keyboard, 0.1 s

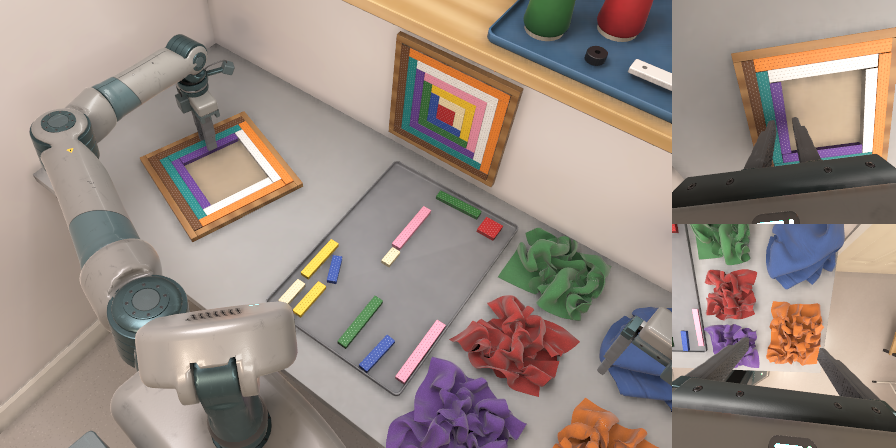R 451 890 330, 0 100 0, 72 0 -70, 128. L -325 1121 1067, 0 100 0, 55 0 -83, 31. Camera 1172, -1 81 59, 100 1 0

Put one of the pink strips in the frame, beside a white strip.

L> d15 r2 s17 q1
